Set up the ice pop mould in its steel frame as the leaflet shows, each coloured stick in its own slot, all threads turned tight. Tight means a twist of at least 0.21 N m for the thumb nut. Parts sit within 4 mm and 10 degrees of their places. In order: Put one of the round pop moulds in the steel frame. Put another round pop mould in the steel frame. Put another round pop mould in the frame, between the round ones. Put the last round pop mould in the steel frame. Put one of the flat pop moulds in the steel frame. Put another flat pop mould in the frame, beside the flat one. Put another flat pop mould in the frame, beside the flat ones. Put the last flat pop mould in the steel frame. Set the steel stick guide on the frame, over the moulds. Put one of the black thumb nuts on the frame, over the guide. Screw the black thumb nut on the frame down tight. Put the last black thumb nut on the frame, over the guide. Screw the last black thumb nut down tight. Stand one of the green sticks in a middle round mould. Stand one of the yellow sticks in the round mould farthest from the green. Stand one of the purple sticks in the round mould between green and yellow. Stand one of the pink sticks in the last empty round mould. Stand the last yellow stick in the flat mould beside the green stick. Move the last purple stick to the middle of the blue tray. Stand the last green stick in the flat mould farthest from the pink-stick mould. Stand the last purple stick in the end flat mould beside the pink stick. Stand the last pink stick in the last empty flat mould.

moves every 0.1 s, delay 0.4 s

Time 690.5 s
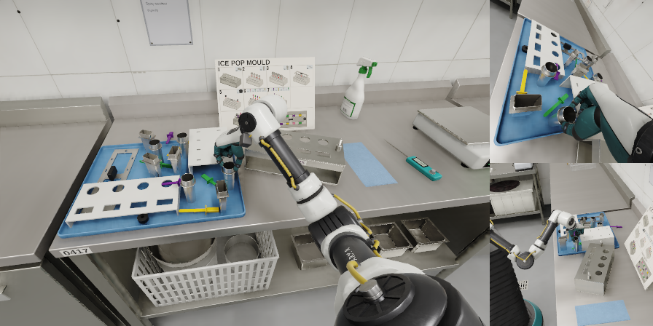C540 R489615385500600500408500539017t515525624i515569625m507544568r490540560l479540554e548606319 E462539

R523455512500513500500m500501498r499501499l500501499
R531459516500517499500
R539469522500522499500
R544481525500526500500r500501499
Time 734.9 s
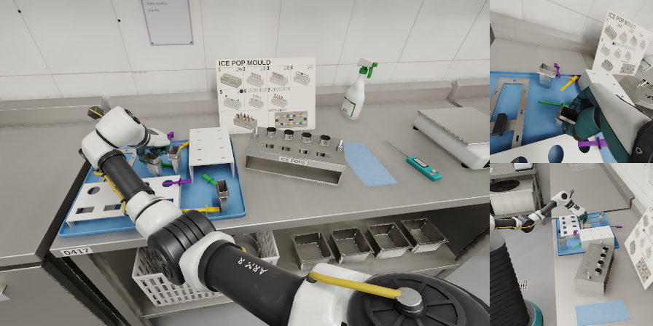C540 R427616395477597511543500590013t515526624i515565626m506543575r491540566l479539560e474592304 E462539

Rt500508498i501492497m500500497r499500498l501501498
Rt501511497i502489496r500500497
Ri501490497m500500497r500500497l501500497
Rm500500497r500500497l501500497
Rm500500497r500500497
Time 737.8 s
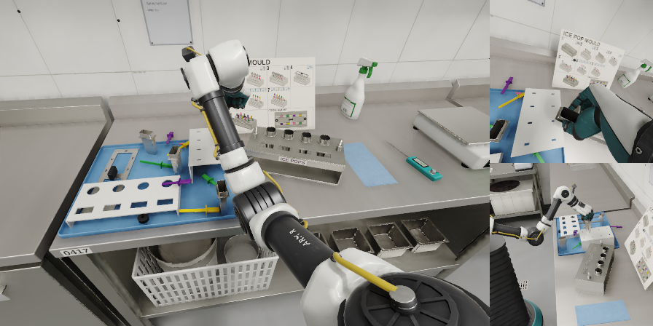C540 R490584407475597508531500595011t515528624i515562625m507545563r490543556l478542550e517595328 E462539

R533511505500499500500
R515516502500499500500
R503511499
hold
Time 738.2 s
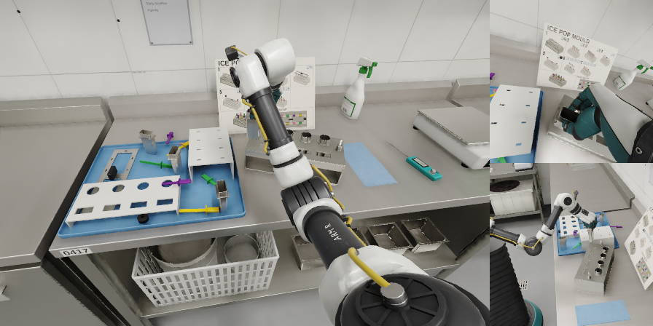C540 R513585412475597506527500596011t515528624i515562625m507545563r490543556l478542550e542593330 E462539

R500498498
hold
R501498499
hold
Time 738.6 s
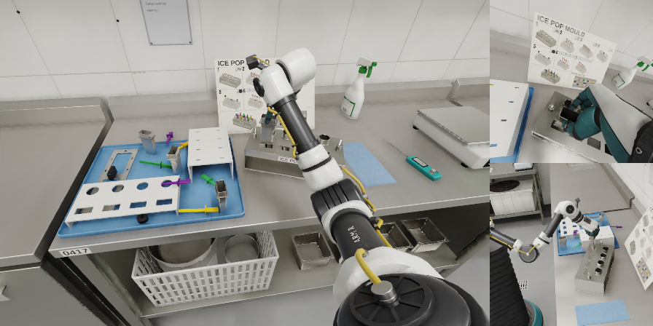C540 R519590413475597506526501597011t515528624i515562625m507545563r490543556l478542550e549594327 E462539

hold
hold
R499505499499499499500
R499514501498499498500
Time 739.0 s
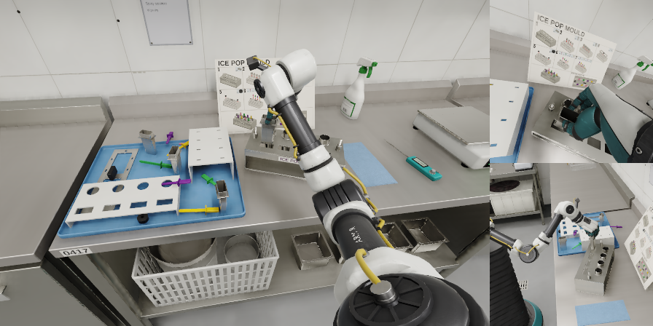C540 R519590413475597506526501597011t515528624i515562625m507545563r490543556l478542550e549594328 E462539

R499525501
R500530499
R500533498
R500530498
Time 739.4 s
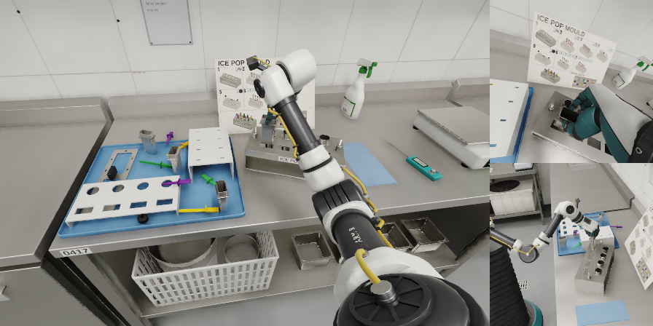C540 R519592413476597505525501597011t515528624i515562625m507545563r490543556l478542550e548595327 E462539

R500524498
R500516498t500508498i501493498
R500507498t500503500i500498500
Rt500499500i500501500
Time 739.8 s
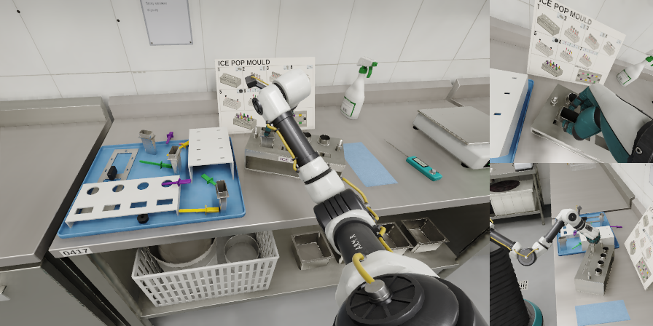C540 R519605413477597504525502597011t515528624i515562625m507545563r490543556l478542550e551600323 E462539

Rt500497500i500503500
Rt500497500i500503500
hold
Ri500503500m500499503r500498502l500499502
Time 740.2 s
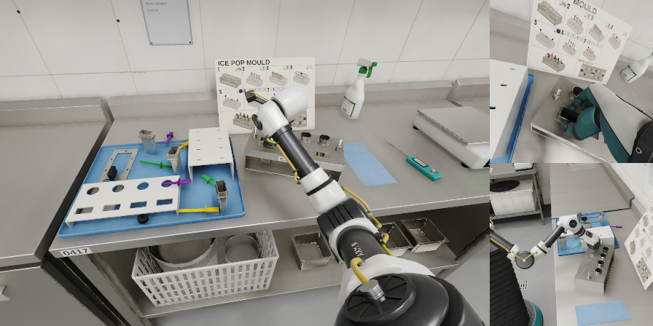C540 R519612413477597504525502597012t515528624i515563625m507545563r490543556l478542550e553602321 E462539

R499498499i500503500m500498507r500499504l500499503
Ri500503500m500498507r500498507l501498506
Rm499499507l500500504
Rt500499500m500500502r500500504l500500502
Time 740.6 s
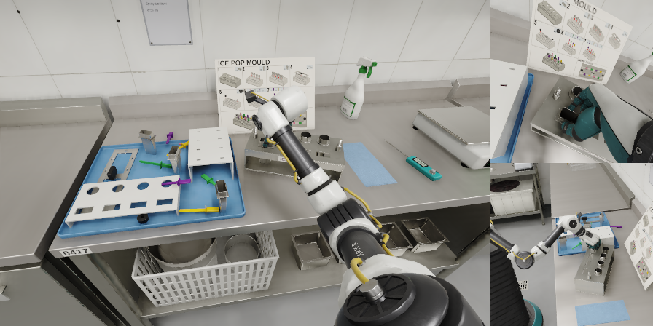C540 R519612413477597504525502597016t515525624i515566625m507545563r490543556l478541551e553602321 E462539

Rm500500502r500500502l500500502
Rm500500502r500500502
hold
Rm500500502r500500502l500500501
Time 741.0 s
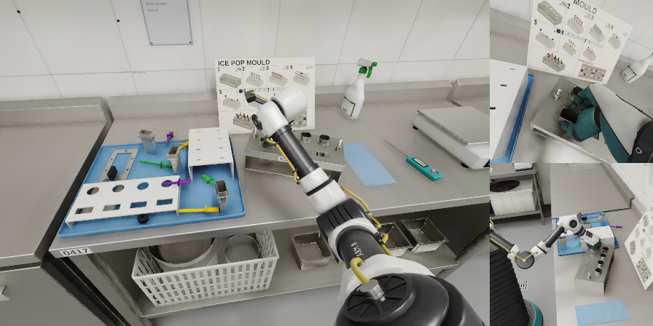C540 R519612414477597504525502597017t515524624i515570625m506543571r490541563l478540556e552602321 E462539

R500496498m500501501r500499501l500500501
R498487498500499500500m500501501
R494478498500496500500t500497500i500503500
R481478497502488499500l501499501
R467485494502479497500t500498500i500502500
R459489493503474497500
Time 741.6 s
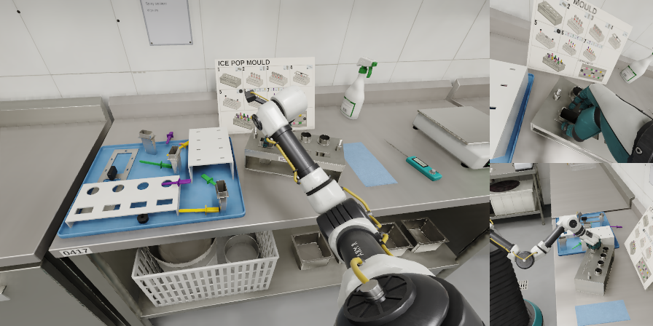C540 R519610413477597504525502597018t515524624i515570625m506543574r490540566l478540559e552602322 E462539

R458490493503473497500
R457491493503472497500
R458491493503473497500
R458491493503473497500
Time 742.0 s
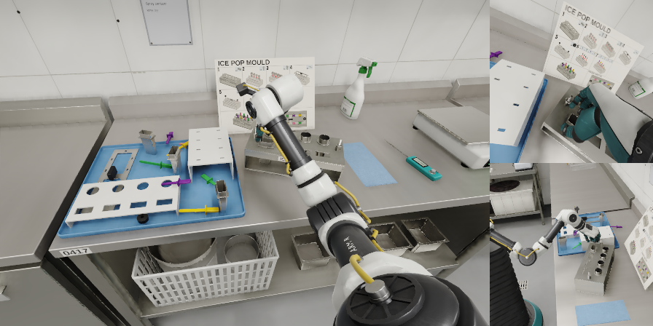C540 R507604412479598501499499600022t515521624i515572625m506544574r490540566l479539559e544601324 E462539

R458493493503473497500
R457495493503472497500
R458498493503473497500
R458501492503473497500
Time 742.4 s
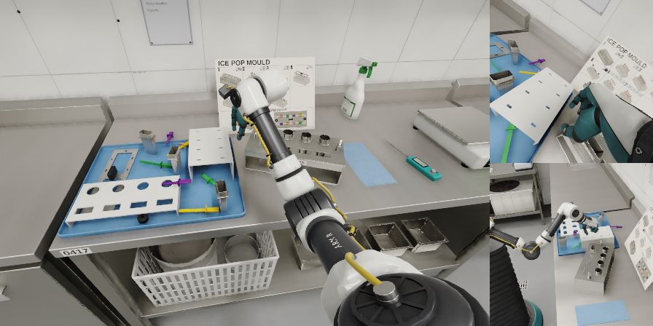C540 R492601410484599497465497594022t515521624i515572625m506544574r490540566l479539559e535600326 E462539

R458503492503472497500
R458504492504472497500
R459504493504473497500
R458505492503473497500
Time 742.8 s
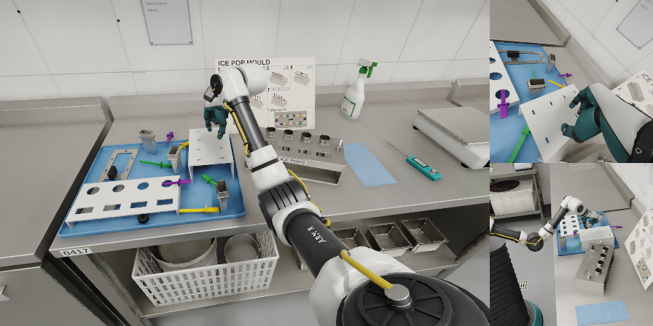C540 R472601407491599496427496569022t515521624i515572625m506544574r490540566l479539559e517594329 E462539

R459504492503474497500
R465503493503478498500
R472502494503482498500
R485501496502490499500
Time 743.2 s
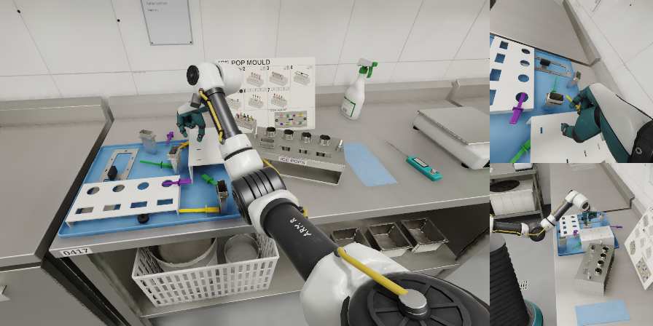C540 R455604405497600497406498534022t515521624i515572625m506544574r490540566l479539559e503584330 E462539

hold
R501498498500500500500
R501498498500500500500
hold
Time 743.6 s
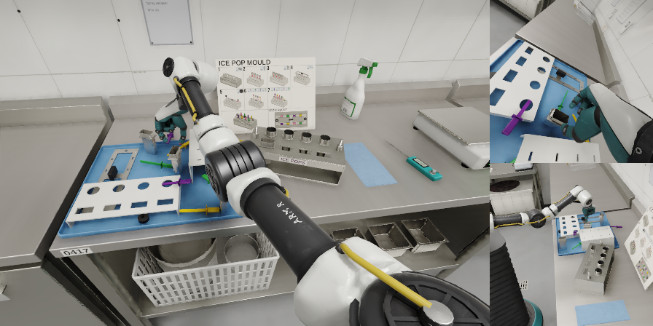C540 R443605403500600500400500509022t515521624i515572625m506544574r490540566l479539559e494569330 E462539

hold
hold
hold
hold
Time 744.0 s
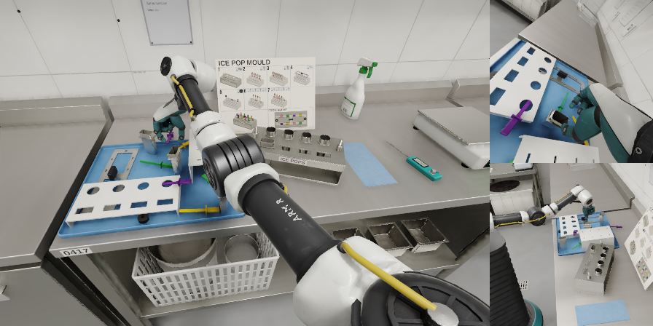C540 R443606403500600500400500508022t515521624i515572625m506544574r490540566l479539559e494569330 E462539

hold
R501498497
hold
R501498497
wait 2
R501509497
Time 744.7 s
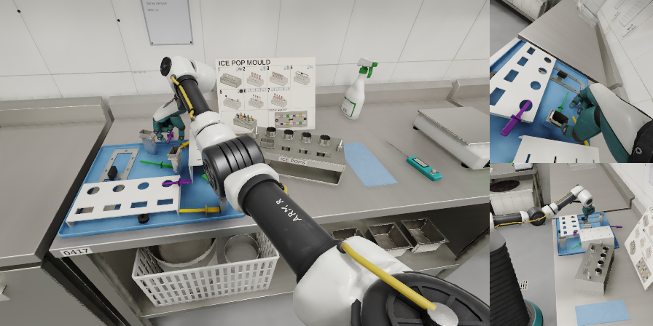C540 R443606403500600500400500508022t515521624i515572625m506544574r490540566l479539559e494569330 E462539

R501519497
R500525497
R500520498
R500512498
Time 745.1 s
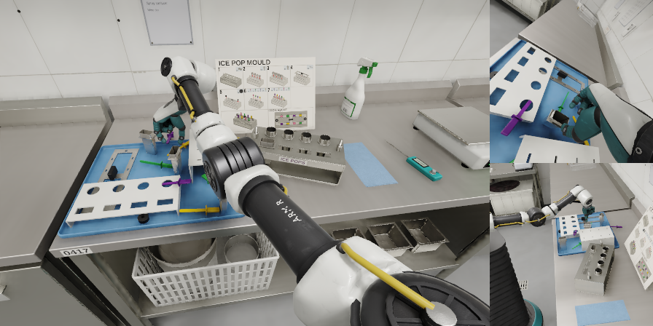C540 R444606403500600500400500509022t515521624i515572625m506544574r490540566l479539559e494571330 E462539

hold
hold
Rt500505500i499495500
hold
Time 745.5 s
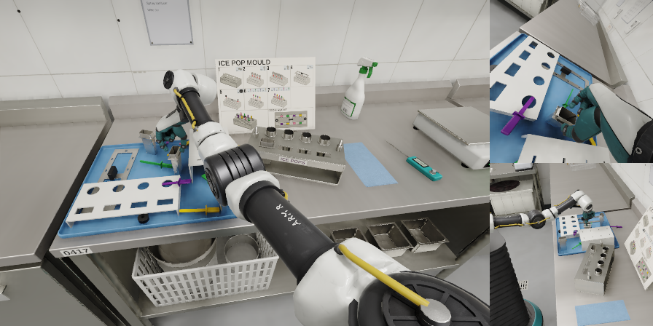C540 R444616403500600500400500508022t515521624i515572625m506544574r490540566l479539559e495574329 E462539

Ri500495500
Rt500504500i500494500
hold
Rt500503500i500494500
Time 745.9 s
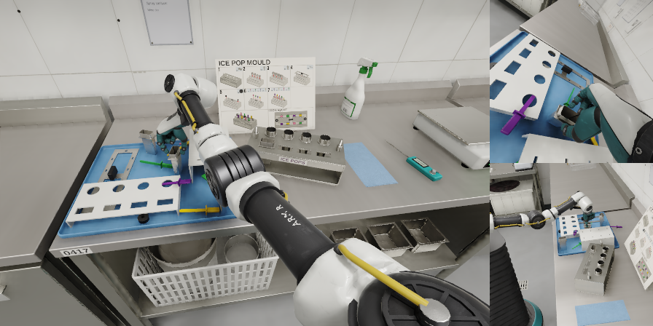C540 R444616403500600500400500509019t515524624i515570625m506544574r490540566l479539559e495574330 E462539

Rt500501500i500499500
Rt500503499i501495498
Rt501508498i502491497m500500497r500501498l500501498
Rt501511497i502488496r500500497l501500497
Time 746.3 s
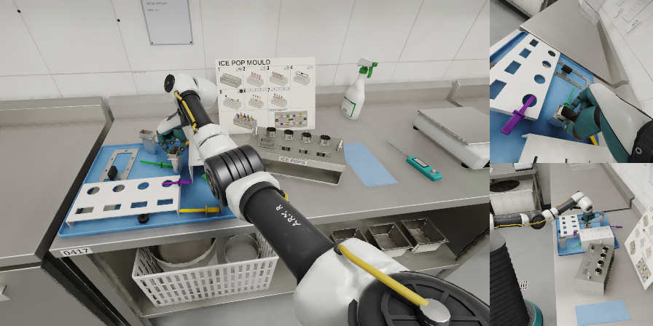C540 R444616403500600500400500509012t515528624i515565626m506544574r490540566l479539559e495574330 E462539

Ri501490497m500500497r500500497l501500497
Rt501511497m500500497r500500497l501500498
Rm500500497r500500497l500500498
Rm500500497r500500497l500500498
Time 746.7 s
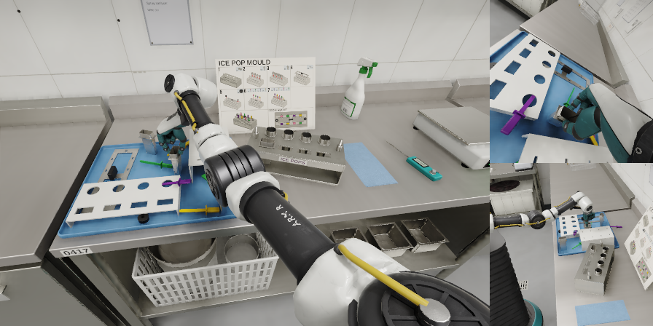C540 R444616403500600500400500509010t515528624i516562625m507544573r490540565l479539558e495574329 E462539

hold
R500496497m500500497r500500497l500501498
R500486497
R500474497
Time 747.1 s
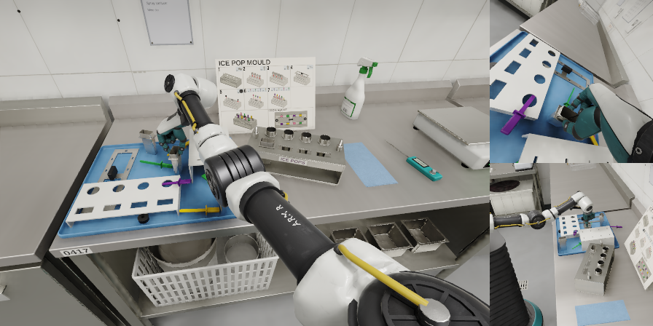C540 R444616403500600500400500509010t515529624i515562625m507544569r490540561l479539555e495574329 E462539

R500460498m500500497r499501498l500501498
R501452498
R505444498500502500500
R511445498500506500500m500501499r500502499l500501499
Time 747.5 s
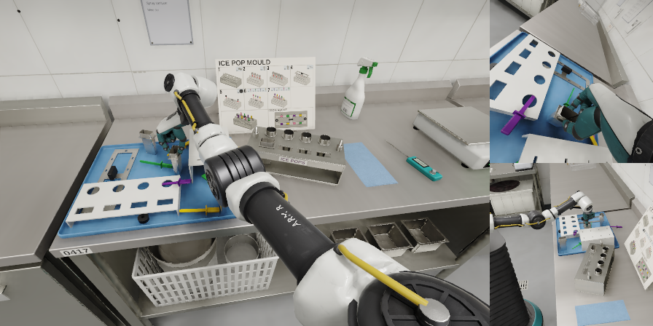C540 R444613403500600500400500509010t515529624i515562625m507544566r491540558l479540553e495573330 E462539

R522458500500512500500
R532477500500517500500
R539489500500521500500
R545493501499525500500
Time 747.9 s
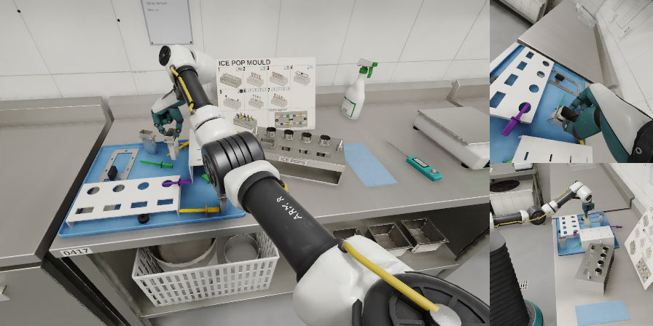C540 R445593403500600500401500511010t515529624i515562625m507544563r490541557l478541551e495565331 E462539

R549497502499527499500
R552498502500529499500
R552498501500529500500
R550498502500528500500
